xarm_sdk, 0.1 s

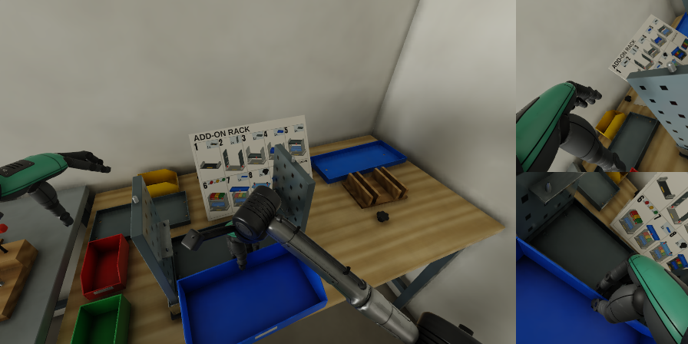R 365 40 151, -25 -9 -96, 87 41 -26, 0, tips 16 37 124, 22 51 126, 4 51 124, -13 49 121, -27 49 109. L 420 344 314, 36 -11 -93, -88 29 -38, 96, tips 15 12 123, 21 -106 124, 4 -106 125, -13 -107 122, -28 -104 102. Base. Head 0 38. Camera 98 0 633, 77 0 -64, 0 -100 0
right.set_servo_cartesian([364.9, 39.6, 151.2, -164.8, -1.1, 115.1])
right.set_gripper_position(0)
right.move_thumb(15.6, 37.4, 124.4)
right.move_index(21.5, 51.1, 125.7)
right.move_middle(3.7, 51.1, 124.1)
right.move_ring(-12.9, 49.5, 121.5)
right.move_little(-27.4, 49.3, 109.1)
left.set_servo_cartesian([420.4, 343.8, 314.0, -157.7, 0.2, -107.9])
left.set_gripper_position(850)
left.move_thumb(15.1, 12.0, 123.1)
left.move_index(21.1, -105.7, 124.2)
left.move_middle(4.0, -106.2, 125.3)
left.move_ring(-12.5, -106.9, 121.5)
left.move_little(-28.1, -104.4, 102.2)
base.move(0.0, 0.0, 0.0)
head.move(0.0, 38.0)

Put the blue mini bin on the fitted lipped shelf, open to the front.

right.set_servo_cartesian([392.2, 49.9, 150.8, -164.8, -1.9, 115.1])
right.move_thumb(17.2, 54.6, 117.4)
right.move_index(20.1, 40.5, 121.4)
right.move_middle(3.9, 49.5, 122.9)
right.move_ring(-12.0, 47.3, 120.5)
right.move_little(-27.3, 49.2, 109.1)
left.set_servo_cartesian([421.0, 343.8, 313.6, -157.7, 0.2, -107.9])
base.move(0.0, 0.1, 0.0)
